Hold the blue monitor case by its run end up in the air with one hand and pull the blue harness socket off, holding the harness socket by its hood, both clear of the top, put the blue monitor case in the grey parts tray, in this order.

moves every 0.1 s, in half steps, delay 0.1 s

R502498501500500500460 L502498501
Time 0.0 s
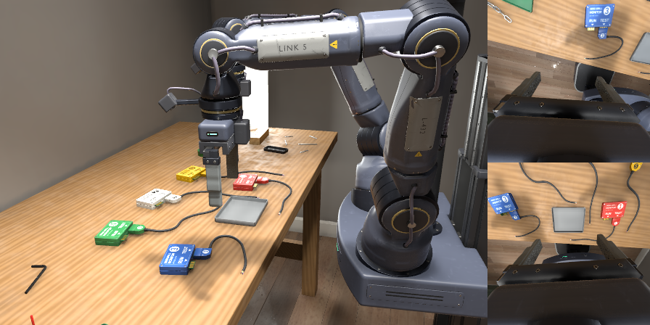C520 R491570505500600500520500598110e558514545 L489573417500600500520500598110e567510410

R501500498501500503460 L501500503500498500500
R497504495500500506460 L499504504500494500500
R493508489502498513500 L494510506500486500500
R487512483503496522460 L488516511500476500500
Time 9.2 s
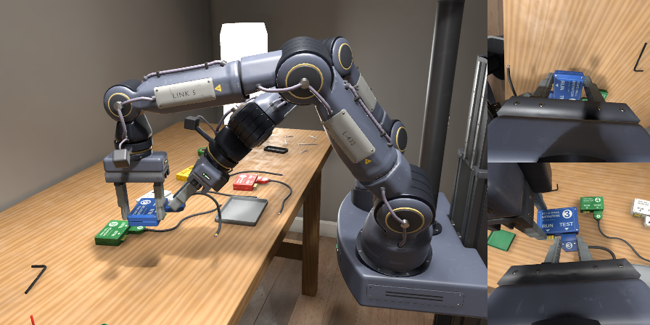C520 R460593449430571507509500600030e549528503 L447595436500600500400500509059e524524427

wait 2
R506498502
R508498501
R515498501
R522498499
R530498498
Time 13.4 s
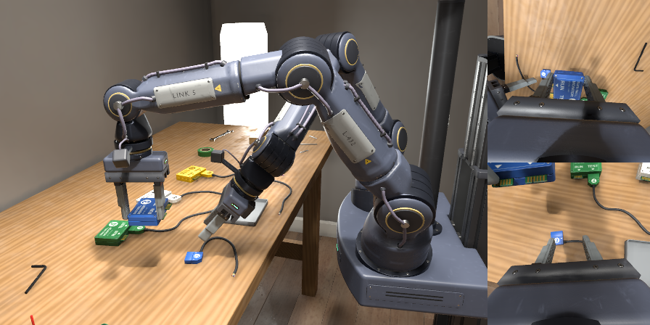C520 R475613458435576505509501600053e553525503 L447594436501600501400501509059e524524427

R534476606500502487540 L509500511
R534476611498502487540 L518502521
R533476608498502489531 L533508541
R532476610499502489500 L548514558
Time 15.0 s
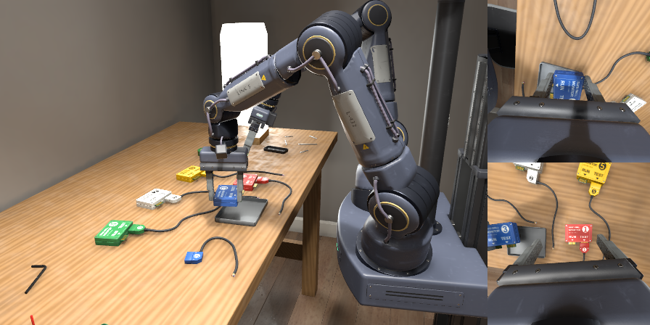C520 R500594545463593505514501599110e590509563 L486611489499600500401499510059e537514440

R512490538501500496500 L531522538
R507494517501500498500 L521514524
hold
L504500501
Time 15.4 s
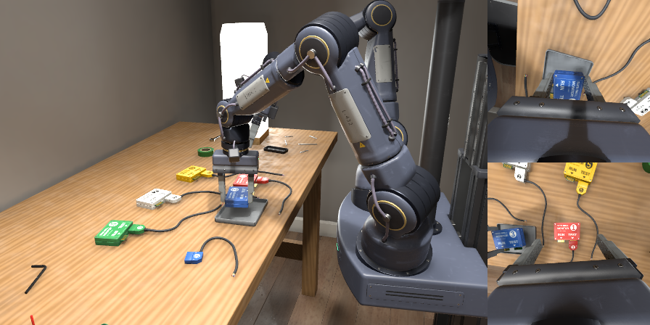C520 R502592552466594504514501599110e594510565 L492615496498600501401498511059e537515445

hold
L502498501499500502500
hold
hold
hold
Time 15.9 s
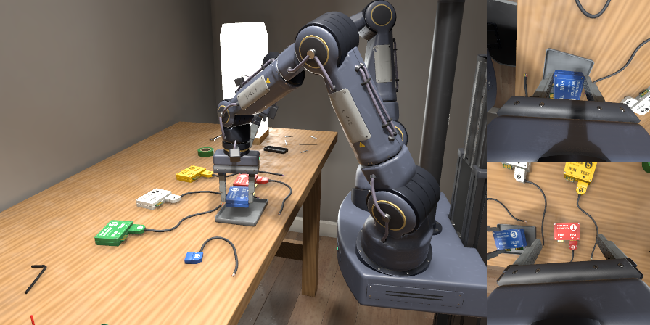C520 R502592552466594505514500599110e594510565 L492615496498600500401498511059e537515446

hold
L501500496
R501498496
hold
L501498498
hold
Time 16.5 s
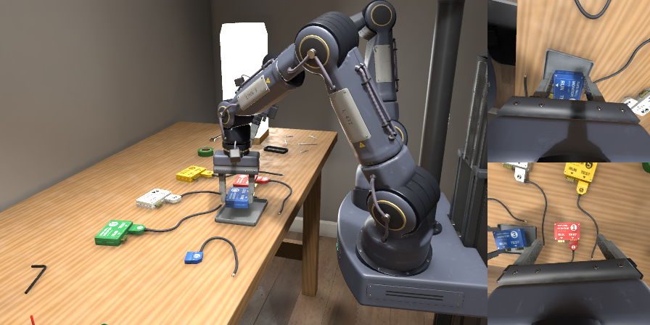C520 R502592552466594505514500599110e594510565 L492616496498600500401498511059e537515446

hold
L500504500
L500510500500502500500
L501520498500504500500
L503528497503506499500
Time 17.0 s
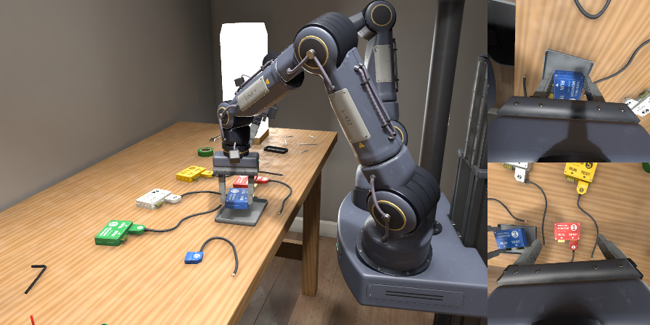C520 R502592552466594505514500599110e594510565 L491616496498600500401498511059e536515446

L503528499
L501524498500502500525
L501516498
hold
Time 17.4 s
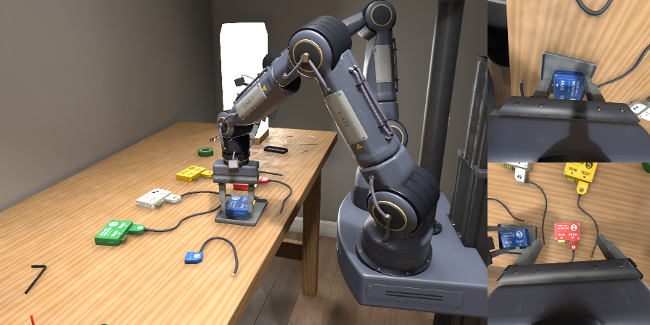C520 R502592552466594505514500599110e594510565 L491622496498600501401498514059e534517448

hold
L502500501
hold
hold
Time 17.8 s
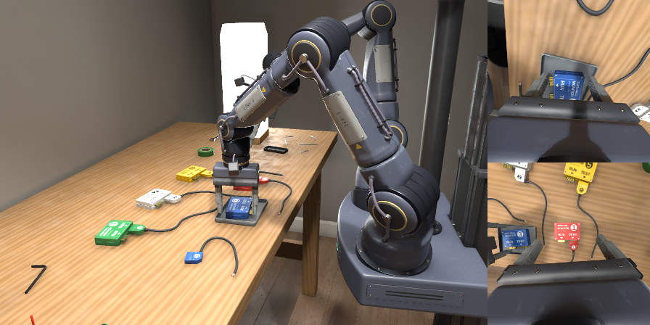C520 R502592552466594505514500599110e594510565 L491623495498600501401498514079e533517448

hold
hold
L501492498
L501480496500500500526
L504458495e512490477
